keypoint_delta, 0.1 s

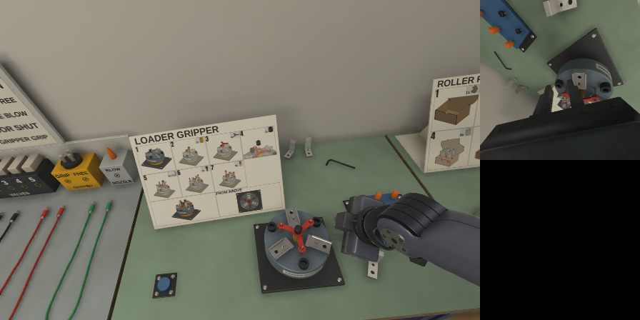R 174 525 263, -15 88 44, -33 37 -87, 30. Base. Camera 683, -7 72 69, 100 10 0

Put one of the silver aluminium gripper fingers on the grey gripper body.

R516503505513516479480497493 B500500500
